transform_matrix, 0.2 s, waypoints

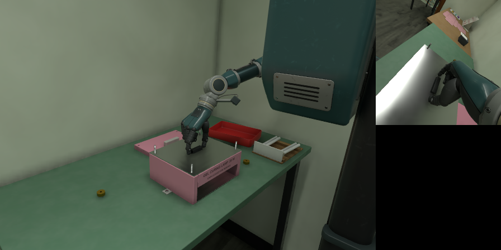R 396 -66 918, -1 1 -100, 5 100 1, 42, tips 16 7 125, 15 86 125, 6 44 74, -10 40 66, -21 39 59. Camera -114 592 1322, 60 -71 -36, -76 -65 3
matrix: -0.999 0.049 -0.005 0.396 0.049 0.999 0.007 -0.066 0.006 0.007 -1.000 0.918; gripper: 0.042; thumb: 0.016 0.007 0.125; index: 0.015 0.086 0.125; middle: 0.006 0.044 0.074; ring: -0.010 0.040 0.066; little: -0.021 0.039 0.059

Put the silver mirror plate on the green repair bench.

matrix: -0.999 0.055 0.004 0.396 0.055 0.998 -0.004 -0.066 -0.004 -0.004 -1.000 0.918; gripper: 0.035; thumb: 0.015 0.010 0.125; index: 0.015 0.077 0.125; middle: 0.006 0.043 0.075; little: -0.021 0.040 0.059
